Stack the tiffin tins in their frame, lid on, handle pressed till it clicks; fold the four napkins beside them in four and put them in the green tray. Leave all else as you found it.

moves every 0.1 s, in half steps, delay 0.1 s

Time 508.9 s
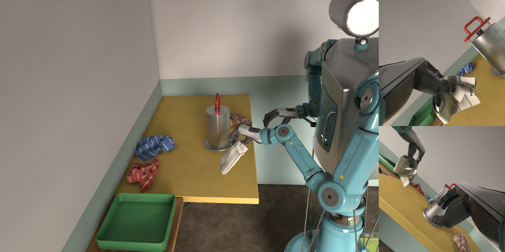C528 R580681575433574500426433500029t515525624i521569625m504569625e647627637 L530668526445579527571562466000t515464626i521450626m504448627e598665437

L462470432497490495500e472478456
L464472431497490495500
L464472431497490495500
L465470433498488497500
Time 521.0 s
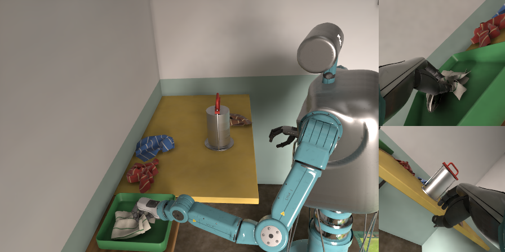C528 R588705579437574522430433525029t515525624i521569625m504569625e679651610 L439703466456588520580548464000t515463626i522449626m504448626e544677418

L517506501499496498500
L509502504500496500500t501491497i499505498m500502498
L499498505502498503500t500493498i499502499m500501499
L491496505503500505500t500501499i500491501m500494499
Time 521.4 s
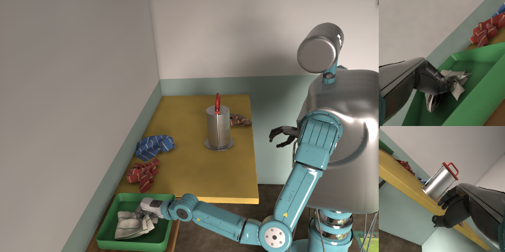C528 R588705579437574522430433525029t515525624i521569625m504569625e679651610 L441704467456588519581548466001t515464626i521449626m504448626e547680419

L489492504502500508500t500495499i500497500m500499499
L492490502502500508500t501500498i500489500m501494499
L497486499t501497499m501500500
L509486495501500502500t501504498i500487496m500494500
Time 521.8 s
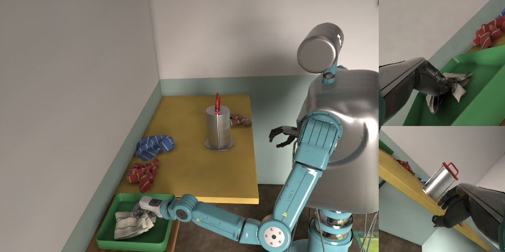C528 R588705579437574522430433525029t515525624i521569625m504569625e679651610 L440702468452585520578553467004t515463625i521445627m504443625e547680420

L521488492t500501500i500498499m500499500
L527488491t500507500i500497500m500494500
L525482492
L523464496499500498500t500510500i500493500m500490500
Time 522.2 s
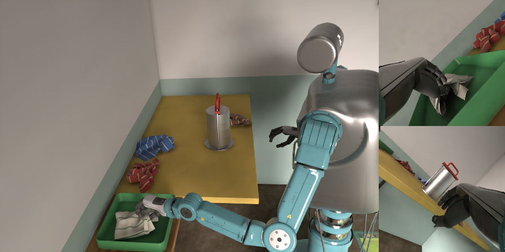C528 R588705579437574522430433525029t515525624i521569625m504569625e679651610 L444699466451585521578553467013t515467624i521438625m504439625e550681417

L523444500498502497500t500503500i500499500m500497500
L518430508497504495500t500506500i500494500m500494500
L513430511498504492500t500502500i500498500m500498500
L504440511498504492500t500508500i500492500m500492500
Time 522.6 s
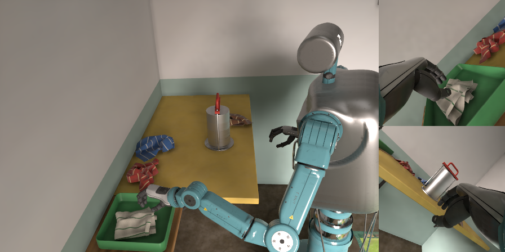C528 R588705579437574522430433525029t515525624i521569625m504569625e679651610 L448687467454586520579550465025t515473624i521433625m504433625e550679414

L502458511t500509500i500492500m500492500
L501476506498502497500
hold
hold
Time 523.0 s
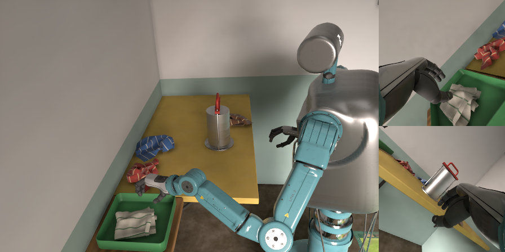C528 R588705579437574522430433525029t515525624i521569625m504569625e679651610 L449679468457588519580547463042t515482624i521424625m504424625e545675413

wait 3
Lt504498501i500496500m500499500
Lt528485499i501481499m500487502
Lt549463487i503458492m500461500
Lt550443469i505445479m500441489
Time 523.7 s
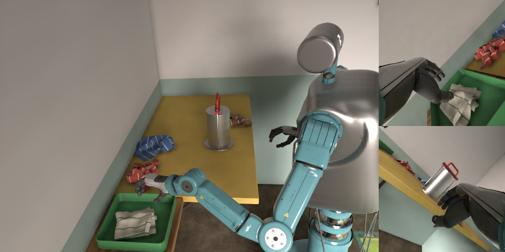C528 R588705579437574522430433525029t515525624i521569625m504569625e679651610 L449679468457588519580547463045t522480625i521419625m504421626e545675413

Lt524433456i505452474m500439477
Lt496444460i503474480m500460477
Lt485467476i501490490
Lt490489492i499501501m500496496
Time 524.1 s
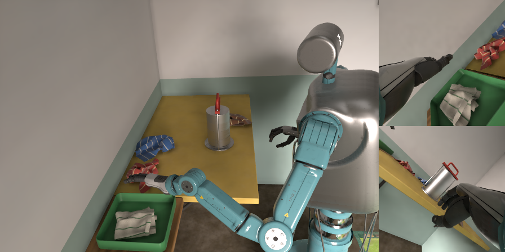C528 R588705579437574522430433525029t515525624i521569625m504569625e679651610 L449679468457588519580547463039t572411583i526360602m504353609e545675413

Lt495505505i493522518m500521515
Lt493521513i490555529m499570519
Lt482535513i492581523m501600488
Lt470544502i497571508m502584459
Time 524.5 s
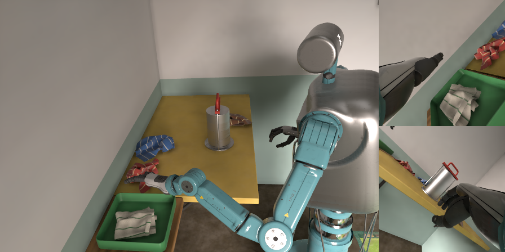C528 R588705579437574522430433525029t515525624i521569625m504569625e679651610 L449679468457588519580547463014t558405582i520379617m504373621e545675413

Lt472537495i500541499m503542455
Lt479526493m501510476
Li500503499m501502492
Lt495504497i500502499m500500494
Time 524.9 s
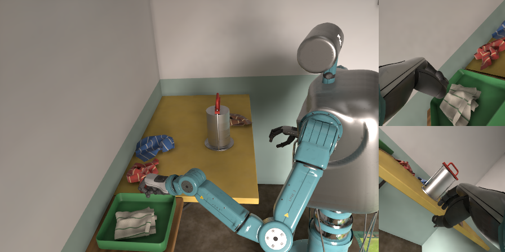C528 R588705579437574522430433525029t515525624i521569625m504569625e679651610 L449679468457588519580547463000t529450585i517450625m506456580e545675413

L501510497500498496500t497502498
L503526494497494490500t499501498
L506546490493492483500
L507562489492490479500t499499499
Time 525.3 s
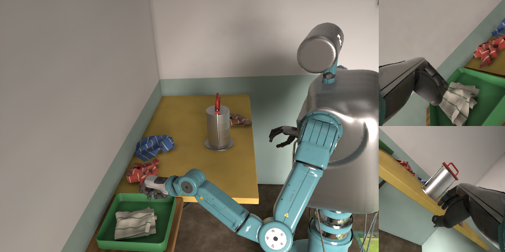C528 R588705579437574522430433525029t515525624i521569625m504569625e679651610 L449682467460590518582544464000t522457582i517454624m506456574e545675413

L506570490493490481500i500498501
L504574495495494487500i500498501
L503562498496496493500
L502542499
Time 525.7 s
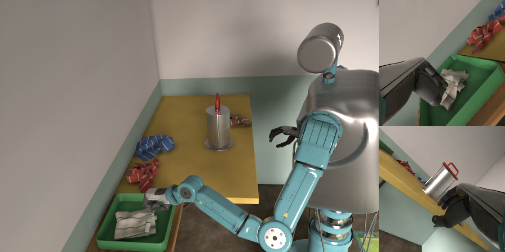C528 R588705579437574522430433525029t515525624i521569625m504569625e679651610 L451696465471595511589531467000t521456581i518453624m506456574e546678416

L501528502
L501522502
L500520504
L501518509
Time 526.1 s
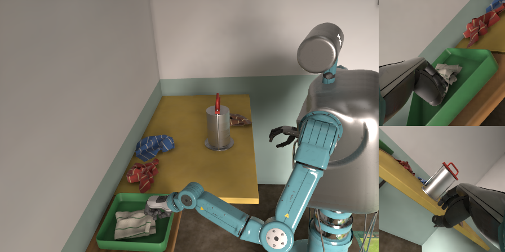C528 R588705579437574522430433525029t515525624i521569625m504569625e679651610 L451704465472596510590530468000t521456581i518452624m506456574e548679417

L501512513
L500504516
L500502519
L501502521
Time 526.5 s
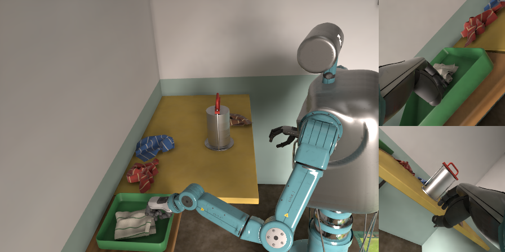C528 R588705579437574522430433525029t515525624i521569625m504569625e679651610 L451706468472595510590530468000t521456581i518452624m506456574e548681419

L501502521t500500499
L501500521
L501500521
L501500521
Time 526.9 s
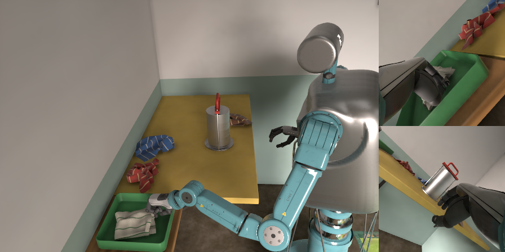C528 R588705579437574522430433525029t515525624i521569625m504569625e679651610 L452706472472596510590530468000t521456580i518452624m506456574e547681422

L501500521
L499500522
L498500520
L498500520
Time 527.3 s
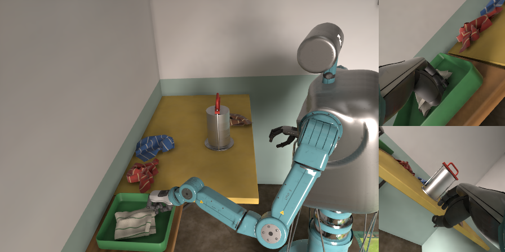C528 R588705579437574522430433525029t515525624i521569625m504569625e679651610 L452706477472596510590530468000t521456580i518452624m506456574e547682426

L501500521
L502496522
L502482520
L504462514
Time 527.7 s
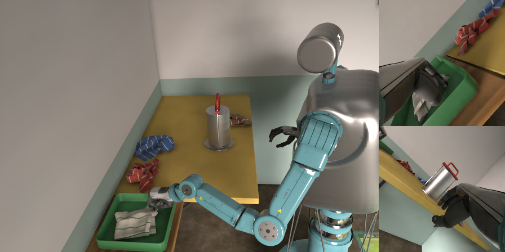C528 R588705579437574522430433525029t515525624i521569625m504569625e679651610 L452706481472596510590530468000t521456580i518452624m506456574e546683429

L505450509
L506446503
L507450500
L507462500
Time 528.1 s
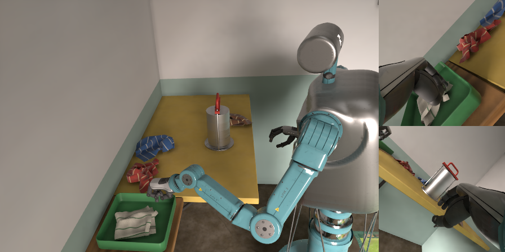C528 R588705579437574522430433525029t515525624i521569625m504569625e679651610 L453696483472595510590530468000t521456580i518452624m506456574e543682430

L503476501
L500488500
hold
hold
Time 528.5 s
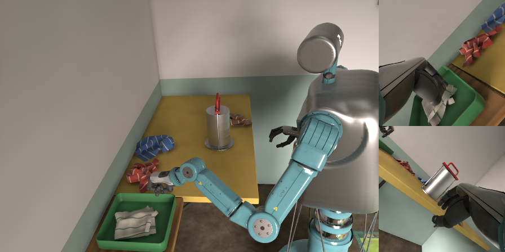C528 R588705579437574522430433525029t515525624i521569625m504569625e679651610 L454691483472595510590530468000t521456580i518452624m506456574e541681430

hold
hold
hold
L499502498
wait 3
L496510486
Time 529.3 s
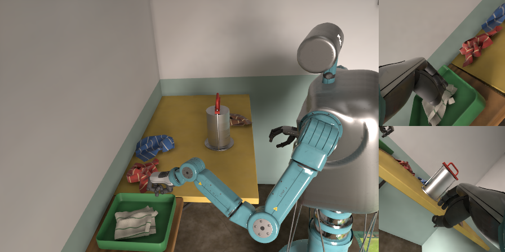C528 R588705579437574522430433525029t515525624i521569625m504569625e679651610 L453691483472595510590530468000t521456580i518452624m506456574e541681430

L494522471
L493536465
L491546466
L492546475
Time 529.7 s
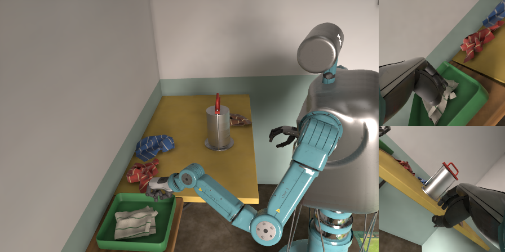C528 R588705579437574522430433525029t515525624i521569625m504569625e679651610 L452695478472596510590530468000t521456580i518452624m506456574e544681426

L496542489
L498532497
L500524500
L499518503
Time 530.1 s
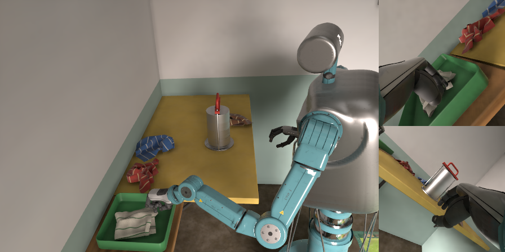C528 R588705579437574522430433525029t515525624i521569625m504569625e679651610 L451704475472595510590530468000t521456580i518452624m506456574e546682425

L500516507
L498508513
L497502518
L497502518
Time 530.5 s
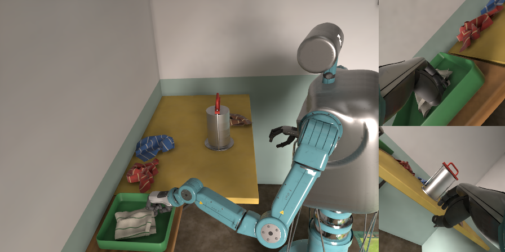C528 R588705579437574522430433525029t515525624i521569625m504569625e679651610 L451707476472595510590530468000t521456580i518452624m506456574e547683426

L497502518
L499502517i499499500
L499500517
L501488513
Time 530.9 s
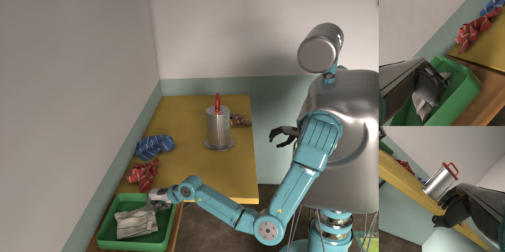C528 R588705579437574522430433525029t515525624i521569625m504569625e679651610 L450707480472595510590530468000t521456580i517453624m506456574e546683429

L504476507
L505468501
L503464501i500498501
L501450506
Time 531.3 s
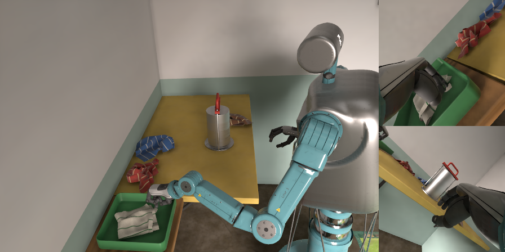C528 R588705579437574522430433525029t515525624i521569625m504569625e679651610 L451703482472595510590530468000t521456580i517454624m506456574e545683430

L501434513
L499426522
L496428528
L496442528
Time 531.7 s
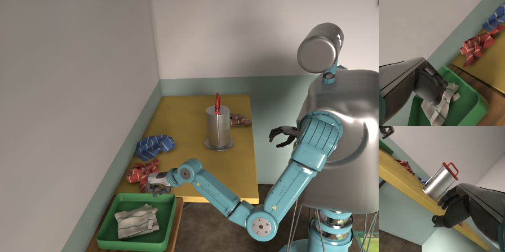C528 R588705579437574522430433525029t515525624i521569625m504569625e679651610 L451690485472595510590530468000t521456580i517452625m506456574e540680432

L494460522
L497480511
L499494503
hold
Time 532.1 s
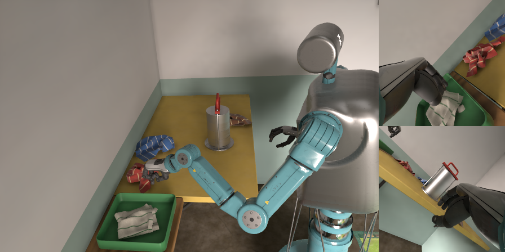C528 R588705579437574522430433525029t515525624i521569625m504569625e679651610 L450681489472595510590530468000t521456580i517452625m506456574e535677436

hold
Lt500500502i499497501m500500501
Lt499501516i499483504m500499512
Lt497517537i500462504m498486535
Lt495545542i503453500m498463547
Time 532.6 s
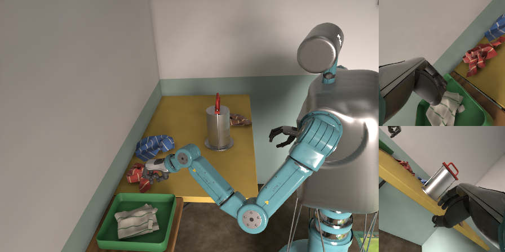C528 R588705579437574522430433525029t515525624i521569625m504569625e679651610 L450681489472595510590530468000t520456589i516443627m506457581e535677436

Lt496551528i504459496m498443538
Lt497540509i504475495m500456518
Lt499521498m500474503
Lm500487499
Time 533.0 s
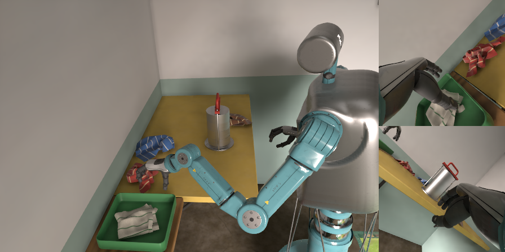C528 R588705579437574522430433525029t515525624i521569625m504569625e679651610 L450681489472595510590530468090t515506625i520396625m504404626e535677436

Lt500505499
hold
Lm500498500
hold
L498500504499502498500t500497501i500504501m500501500
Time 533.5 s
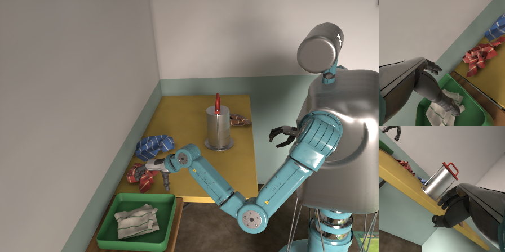C528 R588705579437574522430433525029t515525624i521569625m504569625e679651610 L450681489472595510590530468096t515513623i521394624m504394625e535677436

L494500513495502496500t500493502i500507502m500503500
L490502522490504494500t500496501i500506501
L487506529487506494500t500493500i500506500m500507500
L484508532484506493500t500490500i500509500m500512500
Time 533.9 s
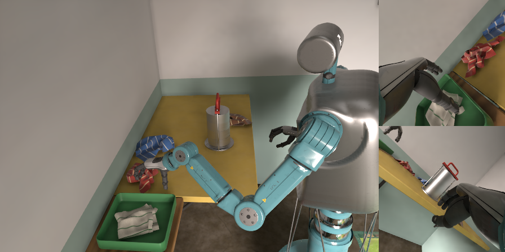C528 R588705579437574522430433525029t515525624i521569625m504569625e679651610 L449681492474596507590526465094t515508624i521400626m504396625e532676439

L484510535484508493500t500488500i500511500m500513500
L482514536484508493500t500488500i500512500m500513500
L478520538483508491500t500488500i500511500m500512500
L476528542481510491500t500488500i500511500m500512500
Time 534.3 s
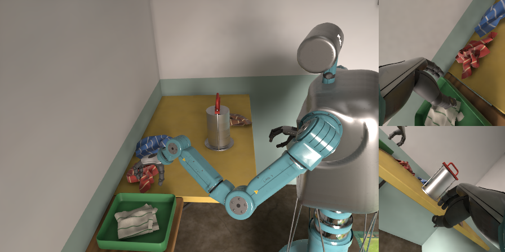C528 R588705579437574522430433525029t515525624i521569625m504569625e679651610 L446683498480598496589517458070t515496624i521412626m504410625e526671446

L475536545476512491500t500489500i500512500m500512500
L474540543476514491500t500490500i500512500m500512500
L475540536479512492500t500491500i500512500m500512500
L480538528483510491500t500491500i500506500m500511500
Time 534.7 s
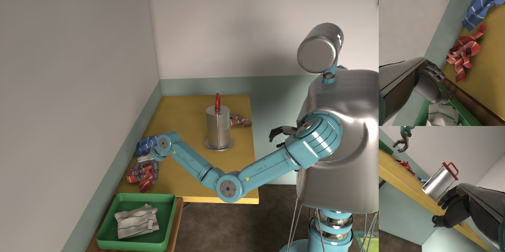C528 R588705579437574522430433525029t515525624i521569625m504569625e679651610 L441691507486597481586502449042t515483624i521426626m504425625e520663457

L484538524485510495500t500491500i500506500m500505500
L487540517488508495500t500497500m500504500
L491542512492506498500t500496500
L495536508496504498500t500497499i500503499
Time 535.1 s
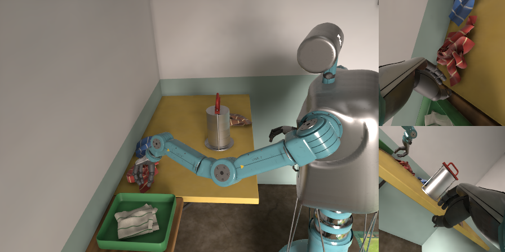C528 R588705579437574522430433525029t515525624i521569625m504569625e679651610 L437699512490595471582491443024t515473625i521435626m504434625e518656467

L498526504t500492498i500505498m500503499
L499518503t500499500i501500500m500500501
L500516500m500499500
L500514500i500497501m500499500
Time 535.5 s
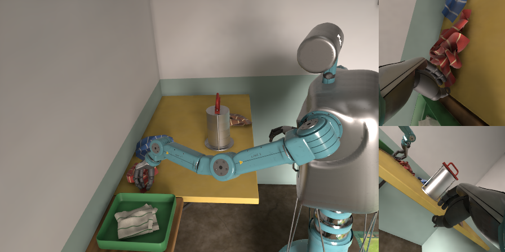C528 R588705579437574522430433525029t515525624i521569625m504569625e679651610 L436705513490595469581489442015t515468623i521439624m504437625e518654470

L500510500
L502508499
hold
L501508497i500497501
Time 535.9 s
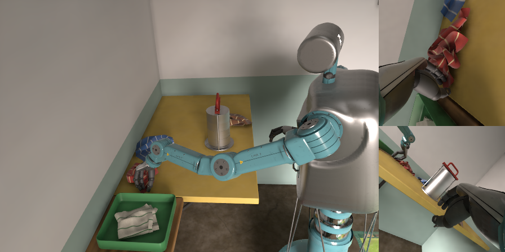C528 R588705579437574522430433525029t515525624i521569625m504569625e679651610 L436707513490595470581490442019t515471624i521438625m504436625e518655471

hold
Li501496501
L506508499
L513508499
L524508502i501496501
L534508503
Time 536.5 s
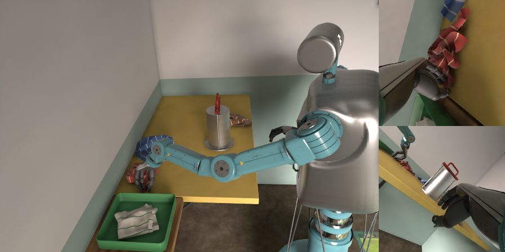C528 R588705579437574522430433525029t515525624i521569625m504569625e679651610 L437707513489595470581491442020t515471624i521436625m504436625e519656470

L540508502
L542510501
L544510500
L552510497496502498500i501501500
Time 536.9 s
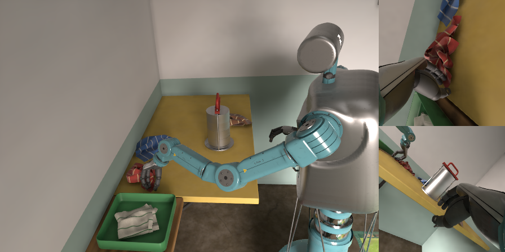C528 R588705579437574522430433525029t515525624i521569625m504569625e679651610 L444707514489595470581491442021t515471624i521433626m504436625e522663466

L558510496496504498500
L561510494498506497500i501502500
L560510492498506497500
L559510493498506497500i500502500
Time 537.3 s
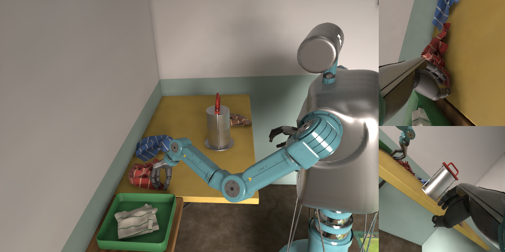C528 R588705579437574522430433525029t515525624i521569625m504569625e679651610 L455706514487595470579491440021t515471624i521434626m504436625e527671460

L559510490498508497500i500502500
L558510489498508497500i500502500
L558510484498508497500
L556510481498508497500
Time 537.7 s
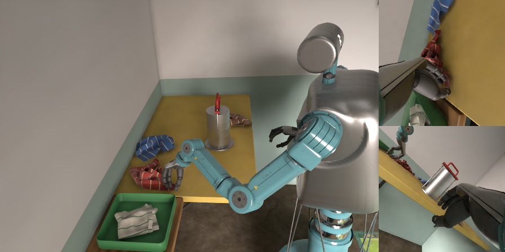C528 R588705579437574522430433525029t515525624i521569625m504569625e679651610 L467707512486595471576492436020t515471624i521435626m504436625e532677453

L555510475498510497500
L553510471497510495500
L549510469497510495500
L545510471498508497500
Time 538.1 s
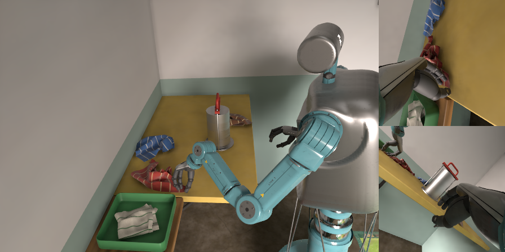C528 R588705579437574522430433525029t515525624i521569625m504569625e679651610 L478707508484595472572492431020t515471624i521436626m504436625e537681445

L541510471496506498500
L535510472496506498500
L532510472498506497500
L532510472498506497500
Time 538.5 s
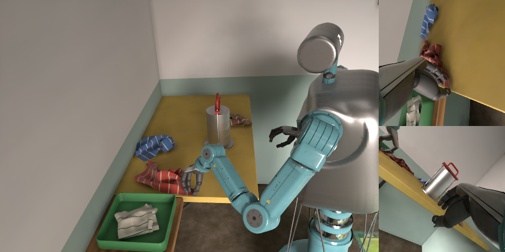C528 R588705579437574522430433525029t515525624i521569625m504569625e679651610 L485707502482595473568492427020t515471624i521436626m504436625e541683438

L529510474496506498500
L522510478496504498500
L514510485
L508510490498502497500
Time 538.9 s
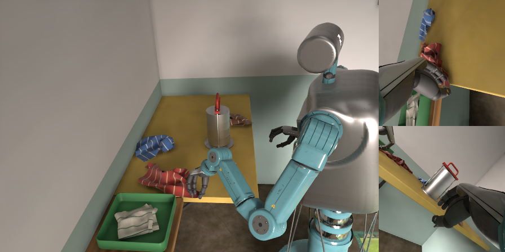C528 R588705579437574522430433525029t515525624i521569625m504569625e679651610 L490707498481595473565492424020t515471624i521436626m504436625e545683432

hold
hold
L502506492502502499500t500501500i501500499m500498500
L501502490508502502500t500503500i501499499m500497500
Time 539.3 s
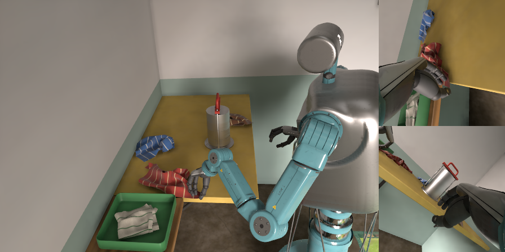C528 R588705579437574522430433525029t515525624i521569625m504569625e679651610 L491707497481595474564492424020t515471624i521435626m504436625e545683431

L501496490517504509500i500498499
L499492491525508511500t500503500i500497500m500498500
L499494491528510512500t500502500i499497500m500498500
L499498494529510513500t500503500i500497501m500497501
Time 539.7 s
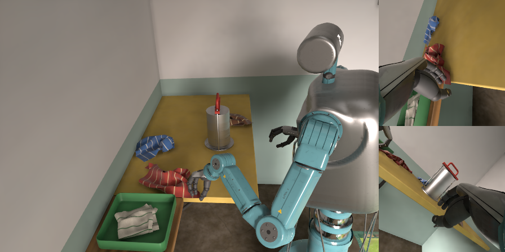C528 R588705579437574522430433525029t515525624i521569625m504569625e679651610 L491706496476596486562504421025t515474624i522433625m504433625e550683423

L497502495529510513500t500502500
L497504495529510510500t500502500i500498500m500498500
L499506494529512510500
L499506494529512510500t500502500i500498500m500498500
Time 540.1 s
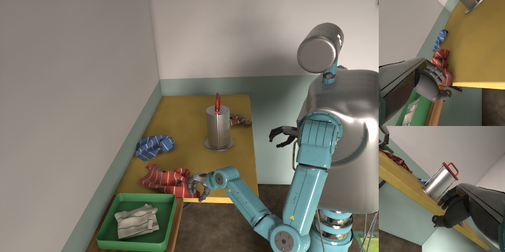C528 R588705579437574522430433525029t515525624i521569625m504569625e679651610 L490706496468594509554526420031t515476624i521430625m504430626e557681413

L497506495528512512500
L495508496528512509500
L496510498528512509500i500499500
L496510498529512510500
